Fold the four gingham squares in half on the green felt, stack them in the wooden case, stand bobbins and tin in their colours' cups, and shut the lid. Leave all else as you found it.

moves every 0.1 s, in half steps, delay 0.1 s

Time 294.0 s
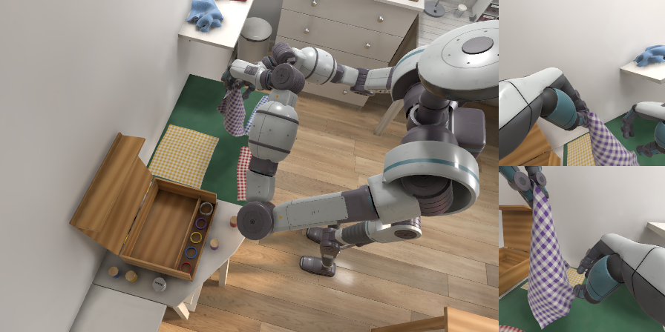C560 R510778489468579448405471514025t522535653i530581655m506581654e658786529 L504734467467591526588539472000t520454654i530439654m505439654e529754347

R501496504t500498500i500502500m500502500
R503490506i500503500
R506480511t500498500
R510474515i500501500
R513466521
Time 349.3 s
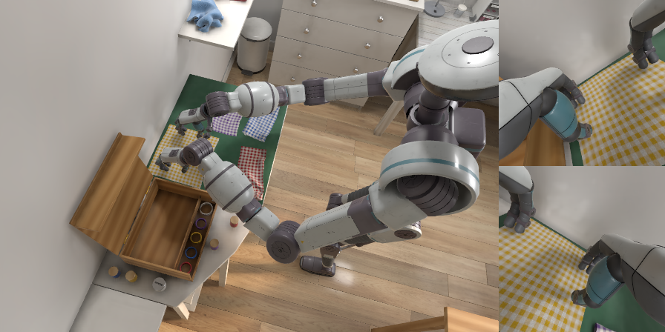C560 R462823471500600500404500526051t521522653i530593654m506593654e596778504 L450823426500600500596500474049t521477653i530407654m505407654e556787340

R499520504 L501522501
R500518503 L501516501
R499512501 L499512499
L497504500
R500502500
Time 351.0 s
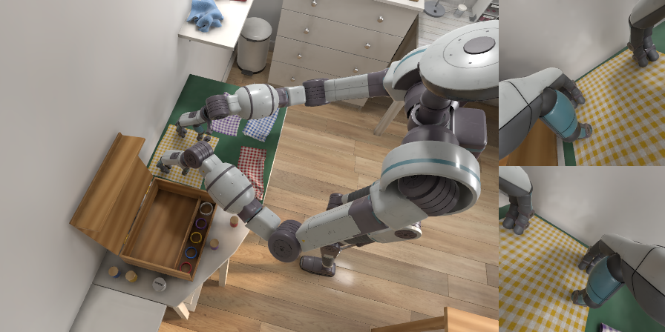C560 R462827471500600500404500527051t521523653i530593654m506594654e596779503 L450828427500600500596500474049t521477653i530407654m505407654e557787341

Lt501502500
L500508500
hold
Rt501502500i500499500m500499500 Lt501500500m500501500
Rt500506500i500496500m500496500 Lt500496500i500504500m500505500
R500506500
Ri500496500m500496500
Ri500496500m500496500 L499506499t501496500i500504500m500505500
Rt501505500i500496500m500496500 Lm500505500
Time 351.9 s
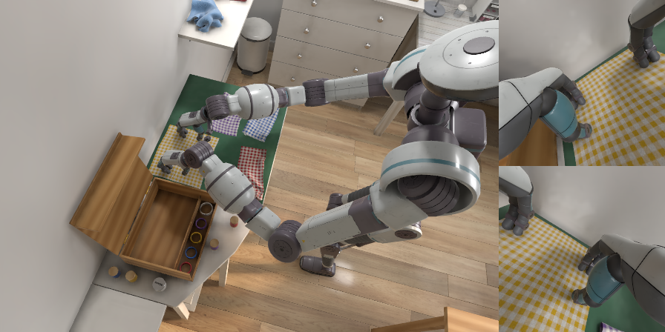C560 R462827471500600500404500527045t521524653i530589654m506590654e596779503 L450828427500600499596500474044t521475653i530411654m506411654e558788341

Ri500495500m500496500 L497508500t501496500i500504500m500505500
Rt501506500i500495500m500496500 Li500504500m500505500
Rt501501500i500495500m500496500 Lt500495500m500505500
Ri500495500m500496500 Li500504500m500505500
Ri500495500m500496500 Lt500494500i500504500m500505500
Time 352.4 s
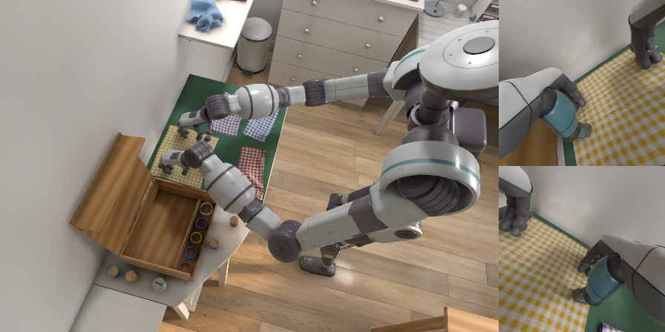C560 R462827471500600500404500527037t521526654i530583655m506584654e596779503 L450828427500600499596500474037t521475653i530416654m506419655e557787341

R499508501i500495500m500496501 L497508500m500505500
Ri500494500m500496501 Lt501493500i500504500m500505500
Ri500493500m500495500 Lt501492500i500504501m500505500
R500510500i500498499m500494499 Lt501492500m500505500
Rm500494500 L497508500t500490499i500505500m500505500
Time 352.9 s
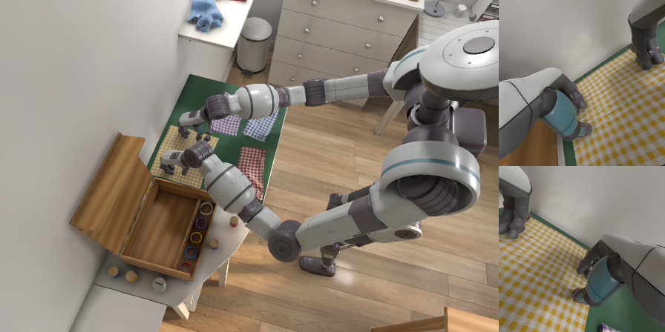C560 R462827471499600500404499527032t521526654i530579656m506577655e597779503 L450828427500600499596499474028t521473654i530422655m506426655e557787341

Rm500495500 Lt500491499i500507499m500505500
Rm500495500 Lt500491499i500507499m500505500
R500508500m500494500 Li500502500m500505500
Rm500494500 Lt500494500m500506500
Rm500494500 Lt500493500m500506500
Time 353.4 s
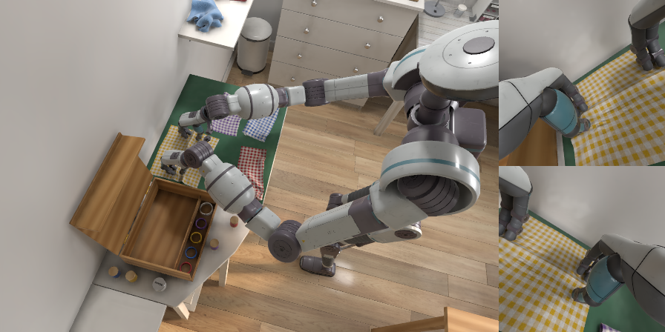C560 R462827471500600500404500527027t522527653i530579654m506570655e596779503 L450828427500600500596500474013t521465653i530428655m506434655e558787341

Rt500506499i500499500m500499499 Lt500493500i500499500m500505500
Rt500510499i499496500m500499499 Lt500491499
Rt501513498i499494499m500499499 L497508500t500489499
Rm500498499 Lt500490499
Rt500507499i500494498m500497499 Lt501491499
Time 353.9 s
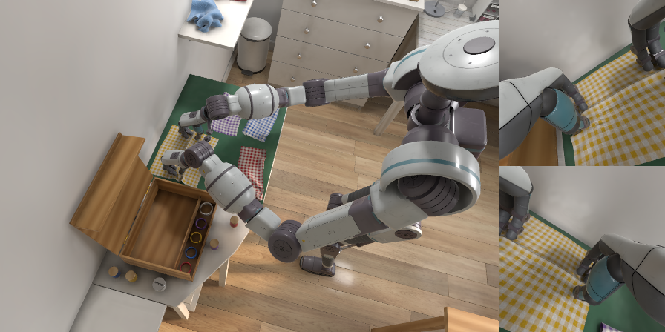C560 R462827471500600500404500527014t522536652i529576654m506566654e597779503 L450828427500600500596500474005t521459654i530427655m506439655e557787341

R500508500 L499508499t501491499
Rm500498500 Lt501491499
R500508500t500502500i500497500m500498500 Lt500492499
Rt500502500 Lt500491499
Rt500502500i500498500m500498500 Lt500494498i500503499m500501499
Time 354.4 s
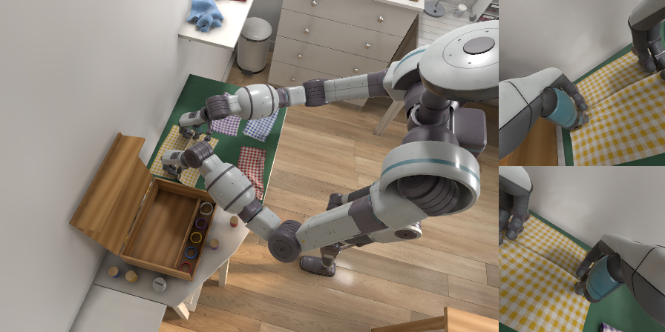C560 R462827471500600500404500527005t522541652i530571653m506563653e597779503 L450828427500600500596500474000t521452654i530426655m505439655e558787341

Rt500503500i500498500m500497500 Lt501491497i500506499m501503499
Ri500498500 L497510500t501489496i500507498m501503498
R499510501t500504500i500498500
Rt500505499i500497500m501497500 Lm500503498
hold
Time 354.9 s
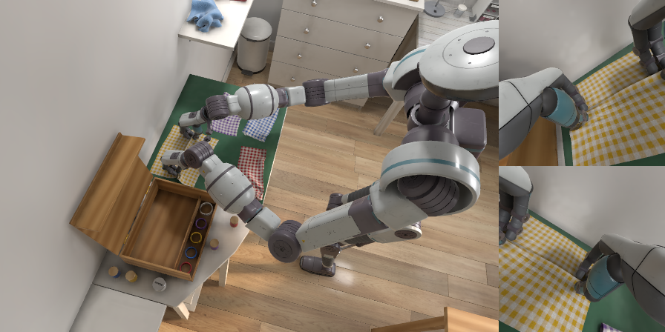C560 R462827471500600500404500527002t522542652i530568653m506560653e596779503 L450828427500600500596500474000t522448653i530430654m506439655e558788341

R499508501t500505499i500498500
R499508501t500504499i500498499 L497510500
Rt500504499 L499510499
Ri500499500
L499508499
R500510500
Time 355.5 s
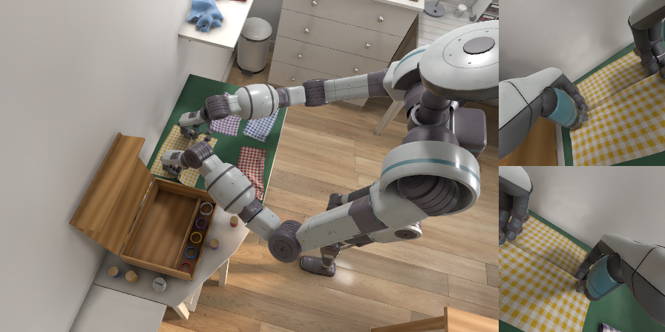C560 R462827471500600500404500527000t522544652i530564653m506559654e596779503 L450828427500600500596500474000t522448653i530430654m506440654e558788341

Rt500504499i500499500
hold
R499508501
L499510499
hold
hold
hold
L499508499
hold
R500510500
L499510499
R500508500
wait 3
R499506501t500504499 L497506500
R499502501 L497502500
R499494501 L497494500
R499488501 L497486500
R500482500t500504499 L499480501
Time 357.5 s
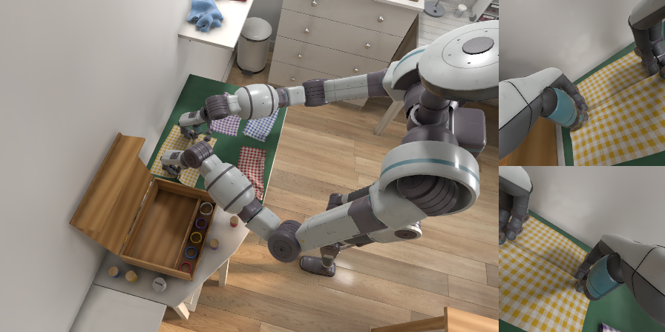C560 R462827471500600500404500527000t522545652i530564653m506559654e596779503 L450827427500600500596500474000t522448653i530430654m506440654e557787341

R500482500 L500480500
R500484500 L500484500
R500484500 L497484500
R500488500 L499488501500500497500
R500492500500498500500 L500492500
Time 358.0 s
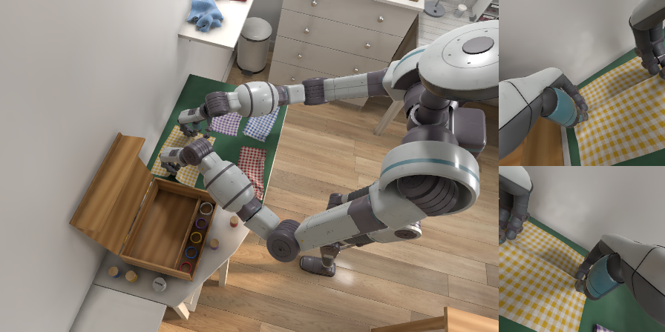C560 R461822471500600500404500527000t522546652i530565653m506559654e596778504 L449822427500600500596500474000t522448653i530430654m506440654e556786341

hold
L500500500
hold
hold
hold
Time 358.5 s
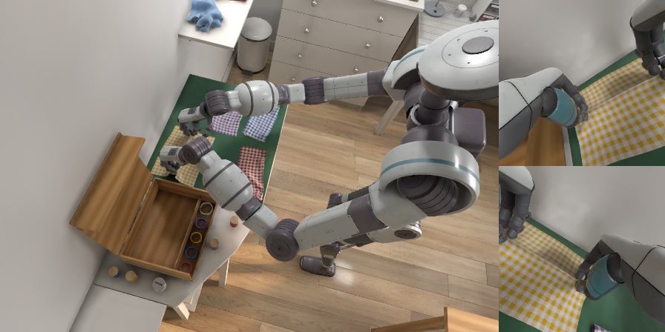C560 R461821471500600500403500526000t522546652i530565653m506559654e596778504 L449821427501600500596499474000t522448653i530430654m506440654e555786342

hold
L503502500
L503504500
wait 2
R500502500
hold
L500500500
R500498500 L500496500
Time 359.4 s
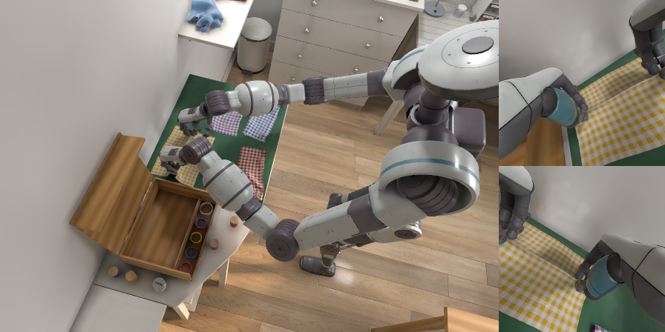C560 R461821472500600500403500526000t522546652i530565653m506559654e596778504 L449821427501600500596499474000t522448653i530430654m506440654e556786341

R500492500 L500490500
R499486499 L500486500
R499480499 L500482500
R499476499 L499478499
R499474501 L497474500501502501500
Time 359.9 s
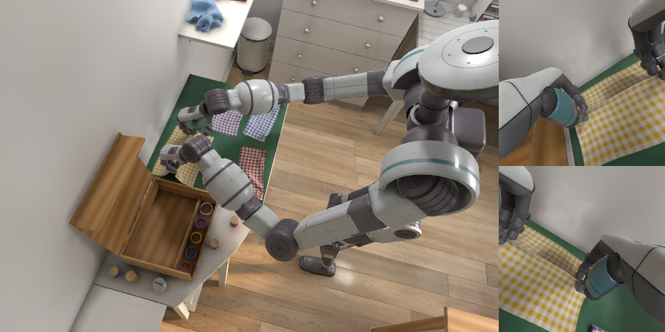C560 R461817471500600500403500526000t522546652i530565653m506559654e595777505 L449818427501600500596499474000t522448653i530430654m506440654e555785341

R497472500 L496472501
R496472501 L496472501
R494470500 L496470501
R496472501 L499472501
R497474500500502500500 L497472503
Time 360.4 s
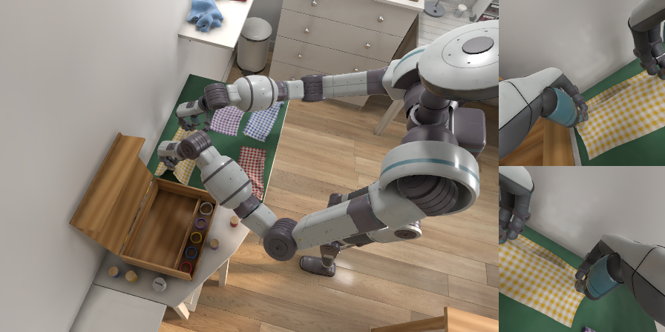C560 R460810472500600500403500526000t522546652i530565653m506559654e593775506 L448810427500600500596500473000t522448653i530430654m506440654e553783342

R496474501 L496472501
R494474500501500501500 L494474500500500503500
R493474502e492486509 L493474502
R493474502500500503500 L493474502500500503500
R492474503500500503500 L492472503501500504500
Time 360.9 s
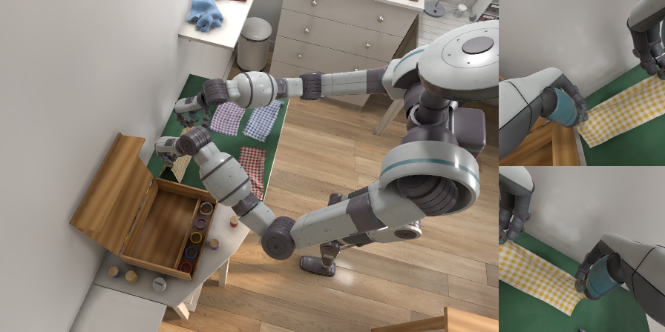C560 R459803472499600501404498527000t522546652i530565653m506559654e591772507 L447803428498600500596502473000t522448653i530430654m506440654e550781342

R492476503500500503500 L492476503
R490478502 L490478502
R489478503500500503500 L489478503501500501500
R489482503 L492482503
R492484503501500501500 L492484503500500503500
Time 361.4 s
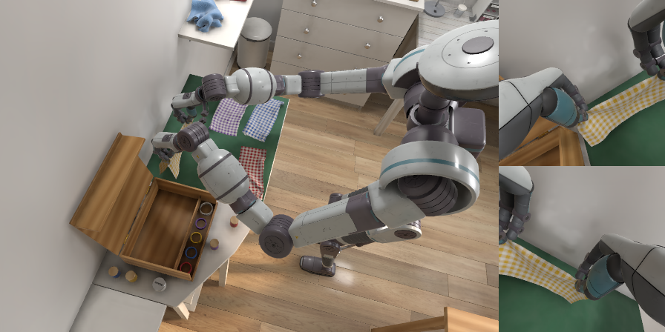C560 R456798473497600501404496527000t522546652i530565653m506559654e589770507 L444798429496600502596504473000t522448653i530430654m506440654e548780343

R494488500501500501500 L494486503
R497492500 L496492501
R497496500 L497496500
hold
hold
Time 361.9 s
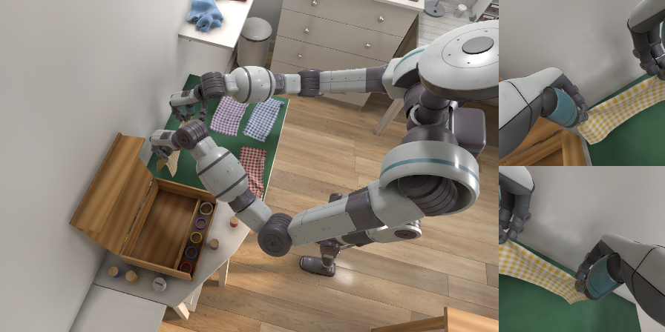C560 R455796473496600501404496527000t522546652i530565653m506559654e588769507 L443795429495600501596505473000t522448653i530430654m506440654e547779344

hold
hold
hold
R501498501 L500498500
hold
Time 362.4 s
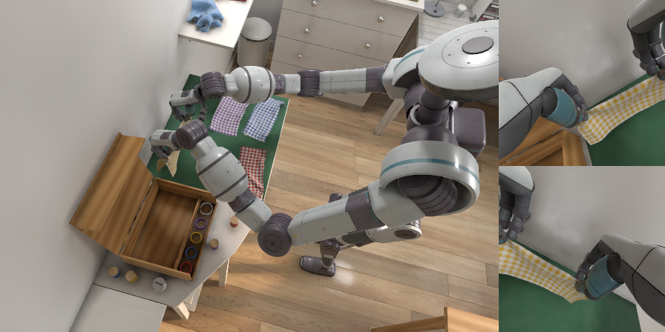C560 R455796473496600501404496527000t522546652i530565653m506559654e588769507 L443795429495600501596505473000t522448653i530430654m506440654e547779344

hold
hold
hold
hold
hold
